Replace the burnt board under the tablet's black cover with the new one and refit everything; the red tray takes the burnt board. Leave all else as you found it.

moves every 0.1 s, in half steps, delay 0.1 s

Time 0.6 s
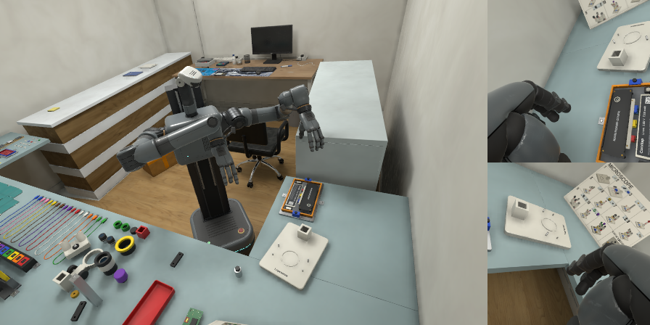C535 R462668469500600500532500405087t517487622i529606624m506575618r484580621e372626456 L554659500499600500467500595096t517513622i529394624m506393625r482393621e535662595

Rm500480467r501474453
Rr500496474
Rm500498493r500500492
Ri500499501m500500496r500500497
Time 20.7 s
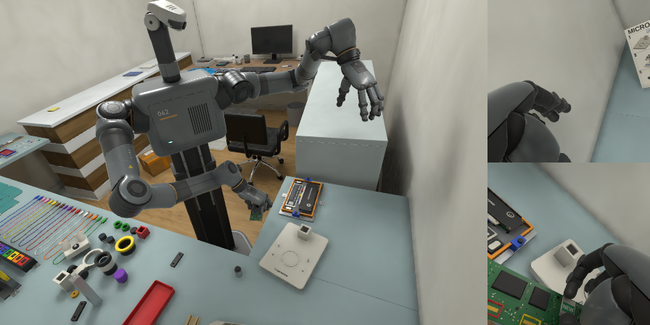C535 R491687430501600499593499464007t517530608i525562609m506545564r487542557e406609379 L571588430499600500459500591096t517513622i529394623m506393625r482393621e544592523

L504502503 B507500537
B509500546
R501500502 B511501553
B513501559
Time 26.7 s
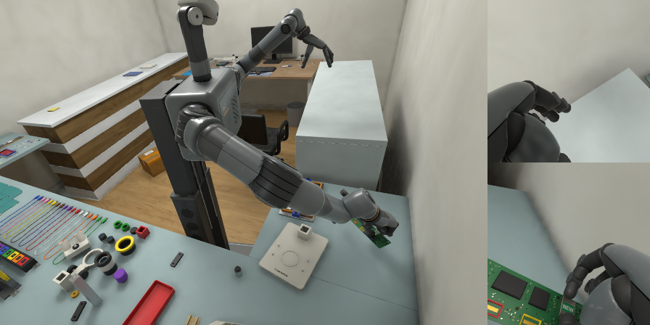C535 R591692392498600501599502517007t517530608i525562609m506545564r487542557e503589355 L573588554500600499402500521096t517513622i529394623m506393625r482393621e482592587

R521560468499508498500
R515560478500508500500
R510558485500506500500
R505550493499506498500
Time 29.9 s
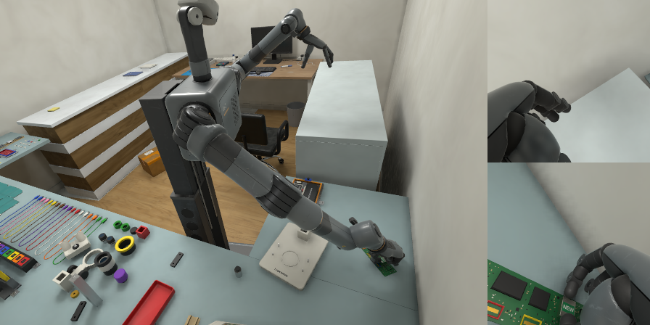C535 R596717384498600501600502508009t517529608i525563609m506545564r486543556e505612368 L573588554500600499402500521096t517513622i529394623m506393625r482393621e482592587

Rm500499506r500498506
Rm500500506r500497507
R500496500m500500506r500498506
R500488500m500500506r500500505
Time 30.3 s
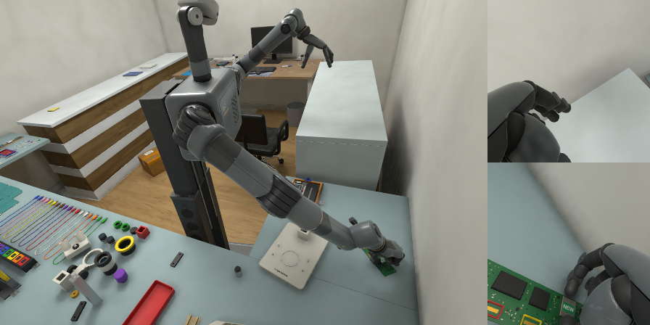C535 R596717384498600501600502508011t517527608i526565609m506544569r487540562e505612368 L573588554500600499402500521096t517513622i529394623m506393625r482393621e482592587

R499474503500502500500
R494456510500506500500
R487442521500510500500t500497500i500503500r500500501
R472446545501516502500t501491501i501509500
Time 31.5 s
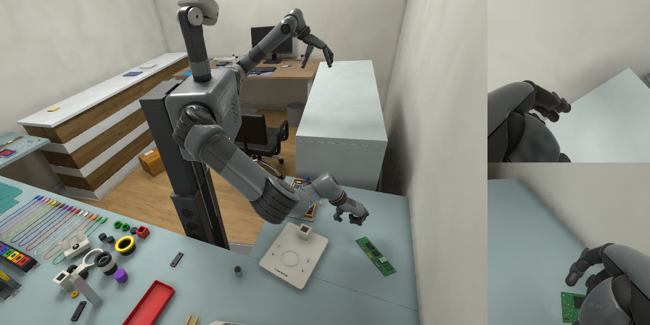C535 R575700419498600501597502477037t517510614i527582615m506544574r487540566e502608361 L573588554500600499402500521096t517513622i529394623m506393625r482393621e482592587

R448500588498520501500
R448502588500518500500
R449500590500518500500e511538558
R449500590500518500500e512536564
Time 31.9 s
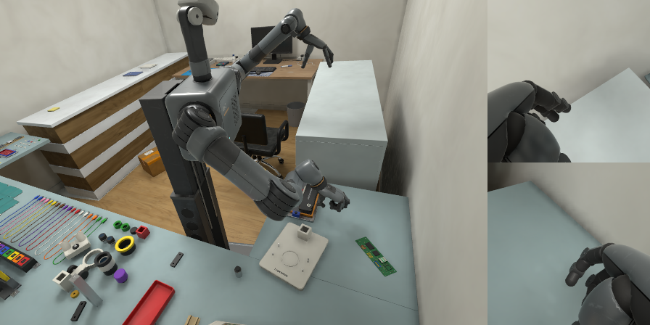C535 R564700439499600501593502463037t517510614i527582615m506544574r487540566e504616370 L573588554500600499402500521096t517513622i529394623m506393625r482393621e482592587

R448500588498520501500e509536570
R449502585498520501500e502538574
R451506582500518500500e498536574
R461518565500514500500e493530566
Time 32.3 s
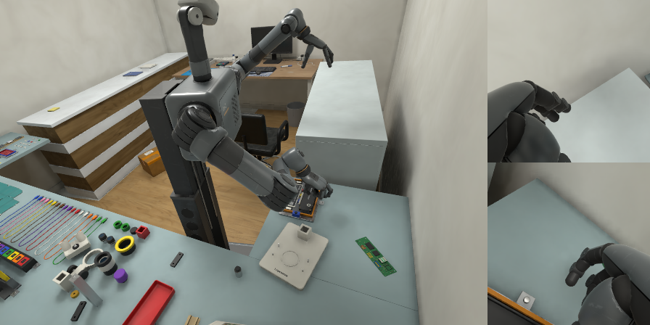C535 R553700458498600501586502449037t517510614i527582615m506544574r487540566e506624385 L574588554500600499402500521096t517513622i529394623m506393625r482393621e482592587

R472528545500512500500e491526553
R487530521500508500500
R497526506
R500514500
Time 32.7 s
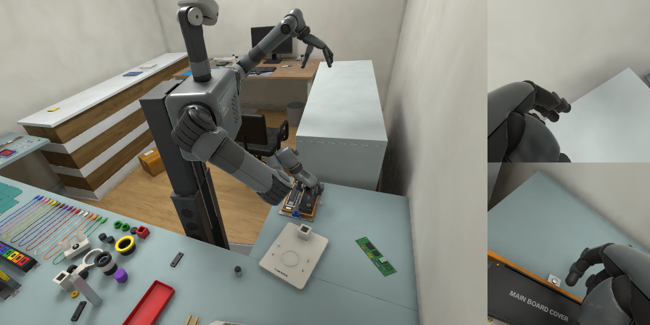C535 R548706466498600501582502443037t517510614i527582615m506544574r487540566e504630397 L573588554500600499402500521096t517513622i529394623m506393625r482393621e482592587

hold
hold
hold
R500504500
R500508500
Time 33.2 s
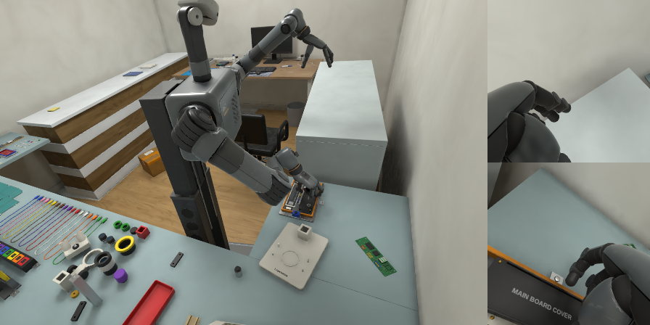C535 R548707466498600501582502443037t517510614i527582615m506544574r487540566e504630398 L573588554500600499402500521096t517513622i529394623m506393625r482393621e482592587

R500510500503500501500
R502510499
R501510497
R499508498
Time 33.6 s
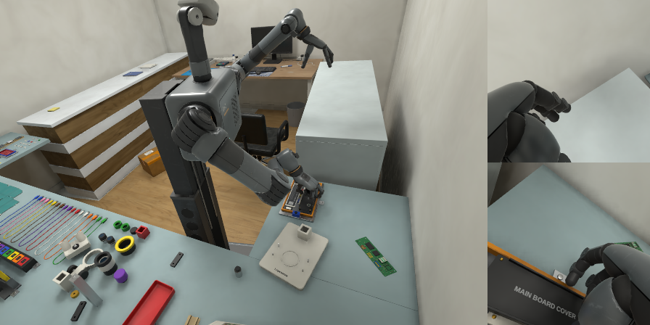C535 R548709466498600502582503443037t517510614i527582615m506544574r487540566e503631398 L573588554500600499402500521096t517513622i529394623m506393625r482393621e482592587

R500504500
hold
Rt500503496i500498496
Rt500505494i500495494
hold
Rt500505497i499495497
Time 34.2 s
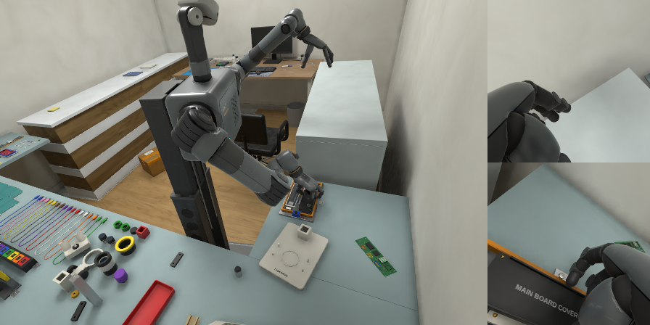C535 R548710466498600502582503443033t517512611i527580612m506544574r487540566e503631398 L573588554500600499402500521096t517513622i529394623m506393625r482393621e482592587

Rt500501500i500501500
Rt501512499i499490498m500500499r500500499
Rt502523495i498479493m500500497r500500497
Rt503531490i498472487
Rm500500497r500500497
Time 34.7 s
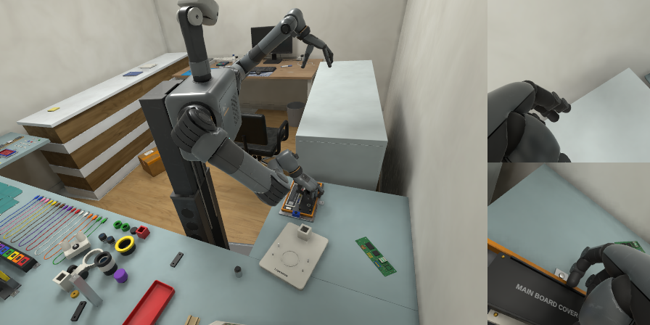C535 R548710466498600502582503443030t517514609i527578610m506544573r487540565e503631398 L573588554500600499402500521096t517513622i529394623m506393625r482393621e482592587

Rm500500497r500500497
Rt504531489i498472486m500500497
Rm500500497r500500497
Rm500500497r500500497
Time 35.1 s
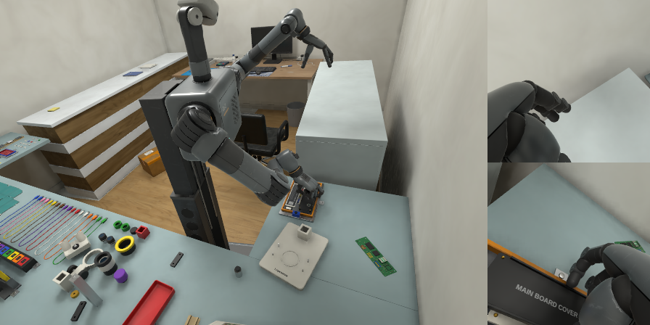C535 R548710467498600502582503443030t517515610i527578610m506544569r487541561e503631398 L573588554500600499402500521096t517513622i529394623m506393625r482393621e482592587

hold
R499498498m500500497r500501498
R499492498
R501486497
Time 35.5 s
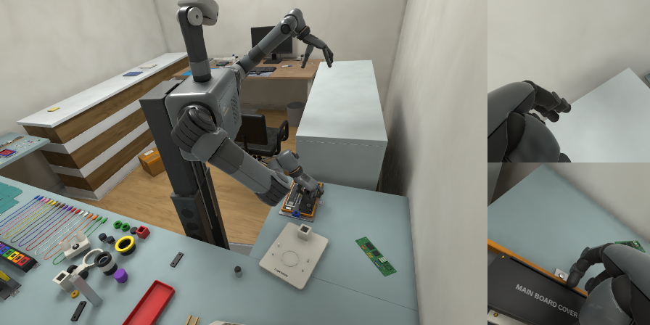C535 R548710467497600502582503443030t517515610i527578610m506544566r487541558e503631398 L573588554500600499402500521096t517513622i529394623m506393625r482393621e482592587

R502480499m500501498r500501499
R500466500
R500466500
R517470498500494500500e515480490
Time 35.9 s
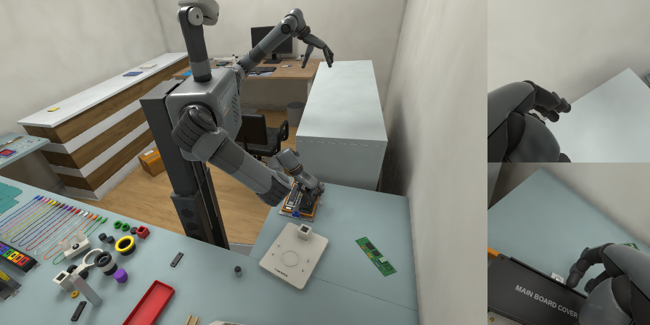C535 R548706466498600502582503443030t516515611i527578611m506545564r487542557e503630397 L573588554500600499402500521096t517513622i529394623m506393625r482393621e482592587

R537476496500488500500e521474488
R558486493498482501500e523474492
R576494488500480500500e523474496
R586500487500478500500e522472499
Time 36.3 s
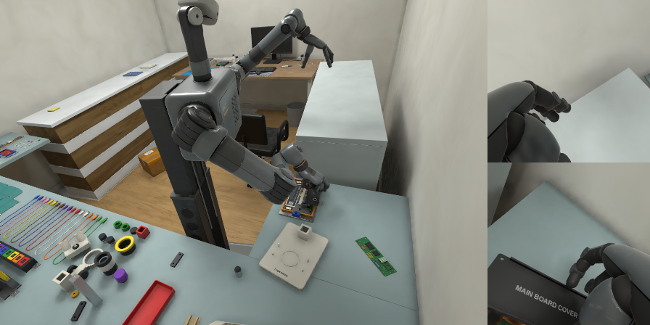C535 R556701465498600501586503450030t516515611i527578611m506545563r487542557e507626395 L574588554500600499402500521096t517513622i529394623m506393625r482393621e482592587

R586506487499476498500e521474505
R578518489499476498500
R568532490499478498500
R547544495502480499500
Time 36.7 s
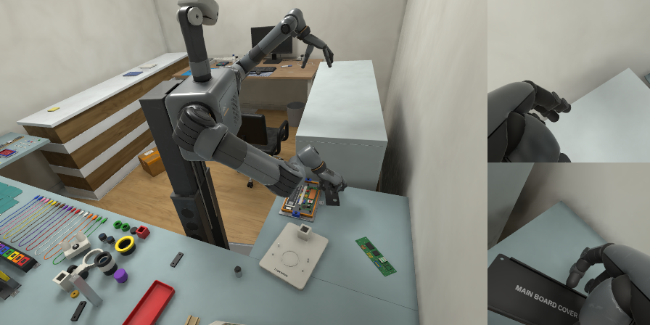C535 R574703463498600500594502466030t516515611i527578611m506545563r487542557e512621396 L573588554500600499402500521096t517513622i529394623m506393625r482393621e482592587

R524548498502484499500
R508538498501490497500
R500526500
R498512501500498500500
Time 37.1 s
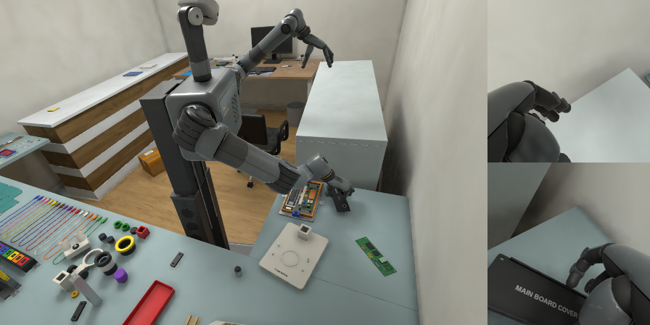C535 R581712462499600500597501477030t516515611i527578611m506545563r487542557e511623400 L574588554500600499402500521096t517513622i529394623m506393625r482393621e482592587

hold
hold
hold
R499502498
R499504498503500501500
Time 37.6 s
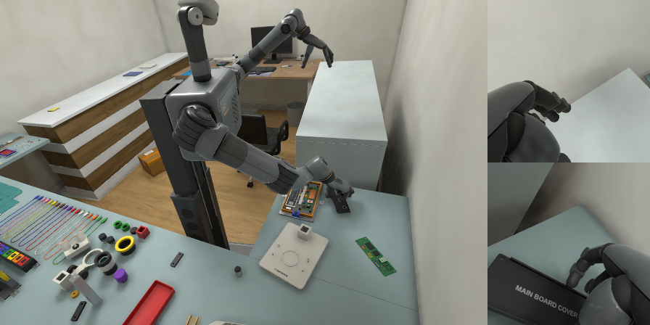C535 R581714462499600500597501478030t516515611i527578611m506545563r487542557e510623401 L574588554500600499402500521096t517513622i529394623m506393625r482393621e482592587

R500508500504500503500
R502510499504500503500
R502510499504500503500
R500506500
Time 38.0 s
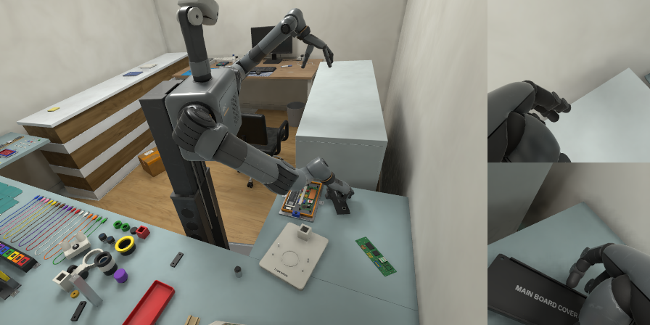C535 R581715462497600502597503478030t516515611i527578611m506545563r487542557e510624401 L573588554500600499402500521096t517513622i529394623m506393625r482393621e482592587

R500504500
R499504498
R499506498
R500506500
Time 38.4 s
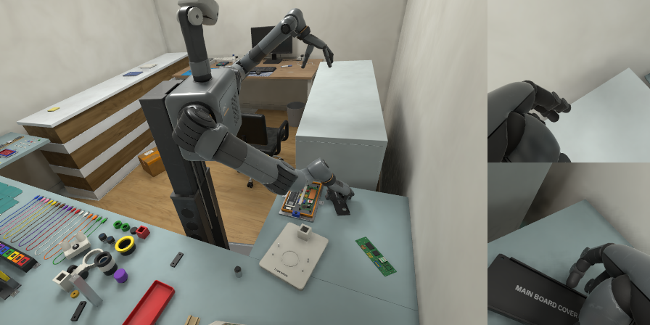C535 R581716462497600503597504478030t516515611i527578611m506545563r487542557e509624402 L573588554500600499402500521096t517513622i529394623m506393625r482393621e482592587

R500504500
R500500500
hold
R500500500
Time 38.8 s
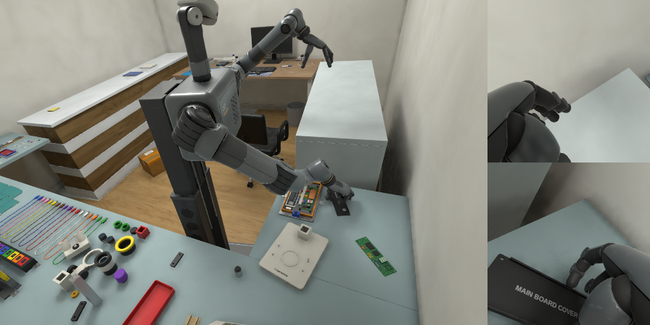C535 R581717461497600503597504478030t516515611i527578611m506545563r487542557e509625402 L573588554500600499402500521096t517513622i529394623m506393625r482393621e482592587

hold
Rt505531487i498472486r500501499
hold
Rt503519494i499483494
Rt500502500i500498500r500499501
Rt500499501i500501501
Rt500498503i500502503
Rt500498503
Rt500499502
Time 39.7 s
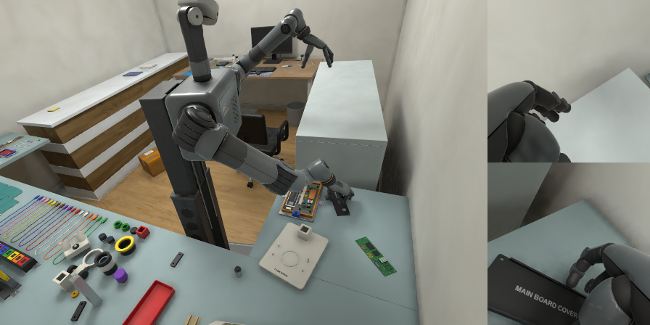C535 R581717462497600503597504478033t516513613i527580613m506545563r487542557e509625402 L573588554500600499402500521096t517513622i529394623m506393625r482393621e482592587

R500496500i500500501
R500484500
R496470500500504500500i500501502m500500501r500500501
R486454503500508500500t500499500i500502501m500499505r500499505
R466448509500514500500t501502494i500497494m500499511r500498509
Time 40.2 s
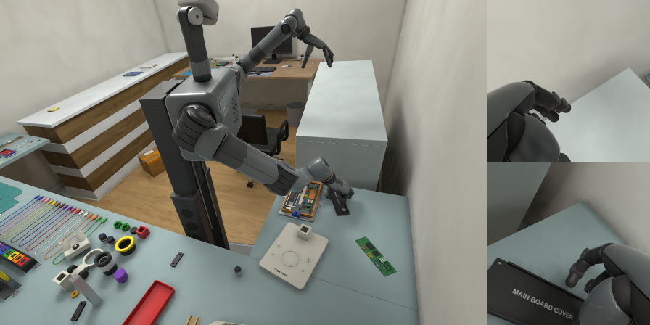C535 R581713462497600503597504477033t516513614i527580614m506545564r487542557e510624400 L574588554500600499402500521096t517513622i529394623m506393625r482393621e482592587

R440456515498520501500t501508494i499490494m500499510e497498479
R415472520498522501500t501510495i499490495e491508487
R403486524498522501500t500509498i499490499r500500502e482520496
R401496523498524501500t500509499i499489499e478528505
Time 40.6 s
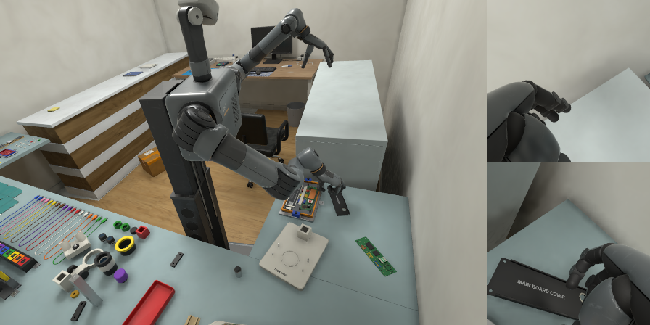C535 R569704465497600503593504464023t517519608i526573609m506544574r487540566e509623395 L574588554500600499402500521096t517513622i529394623m506393625r482393621e482592587

R400500526498524501500t500508500i499495500e475532514
R410506522498522501500t500506500i499495500e474532519
R428518519498518501500t500505500i500497500
R452526513498512501500t500499498i499493497m500500499r500500499
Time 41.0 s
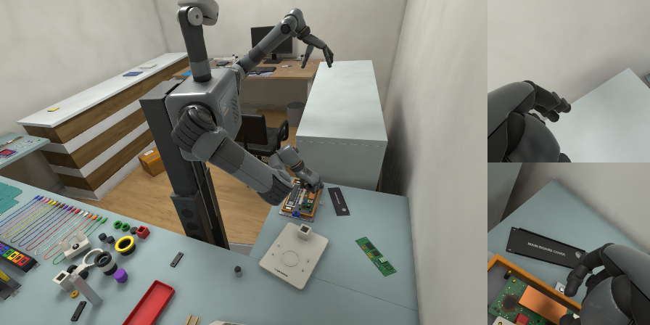C535 R548704469497600503586504448009t517529608i526564609m506544575r487540567e504630397 L573588554500600499402500521096t517513622i529394623m506393625r482393621e482592587

R478526505498506501500t500496500i500498500m500500501r500501500
R494522501498504501500t500501500r500501500
Rm500500501r500500501
hold
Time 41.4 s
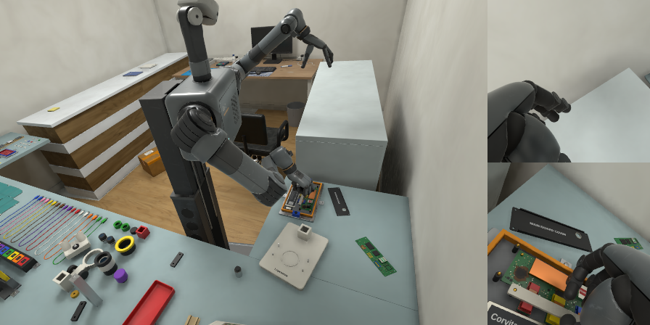C535 R542709471497600502582504443007t517528607i525560609m506544575r487541567e500634401 L573588554500600499402500521096t517513622i529394623m506393625r482393621e482592587

Rt501508496i499491495m500500498r500500498
Rt500501500i500501500m500500499r500500499
R501502497i500502501
R501506497m500500501r500500501
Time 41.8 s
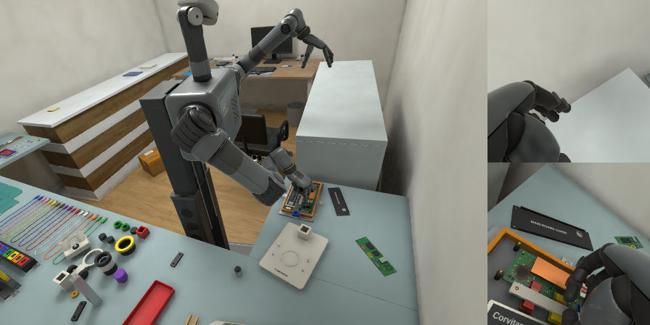C535 R542709471497600502582504443000t518535606i525556606m506544574r487541566e500634401 L573588554500600499402500521096t517513622i529394623m506393625r482393621e482592587

R502510499
R500512500
R500512500
R500510500502500499500
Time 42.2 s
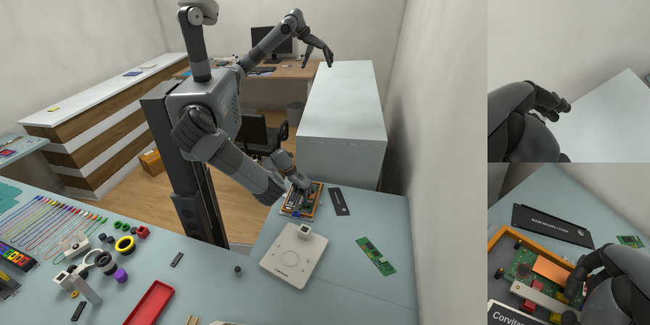C535 R542711471497600502582504443004t517532608i525561609m506544575r487541567e500634401 L573588554500600499402500521096t517513622i529394623m506393625r482393621e482592587

hold
R499502498
hold
Rt500506500i499495500
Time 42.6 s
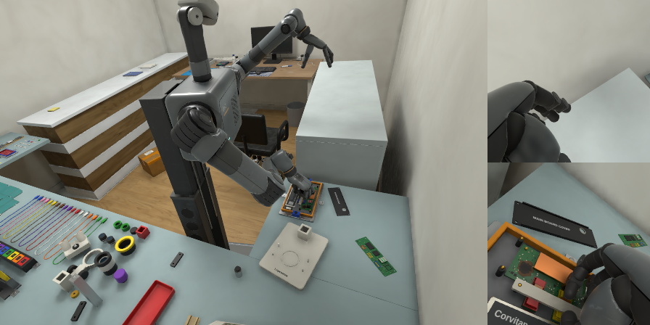C535 R542712471497600503582504443004t517532608i525561609m506544575r487541567e499634401 L573588554500600499402500521096t517513622i529394623m506393625r482393621e482592587

hold
Rt500506500i499495500
R500500500t500499500i500499500
Rt501507495i499491494m500500499r500500499
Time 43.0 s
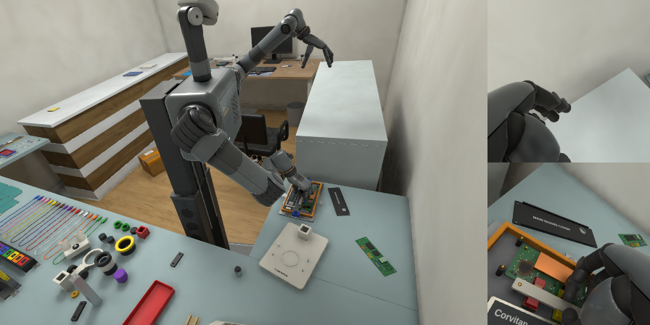C535 R542712471497600503582504443000t517536608i525558610m506544575r487541567e499635401 L573588554500600499402500521096t517513622i529394623m506393625r482393621e482592587

Rt503515490i499484489m500500497r500500497
Rt503515492i499486491
Rt503516492i499485491m500500497r500500497
Rt503516491i499485490m500500497r500500497
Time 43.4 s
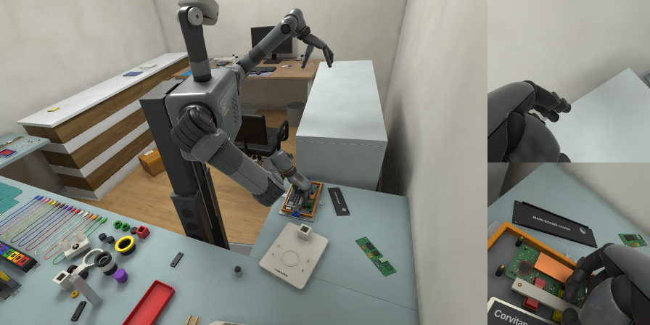C535 R542713471497600503582504443000t517535608i525557609m506544572r487541564e499635401 L573588554500600499402500521096t517513622i529394623m506393625r482393621e482592587

Rt503517491i499484490m500500497
Rt503517490i499483489m500500497r500500497
hold
Rt504518490i499483488m500500497r500501498
Rt504519489i499482487
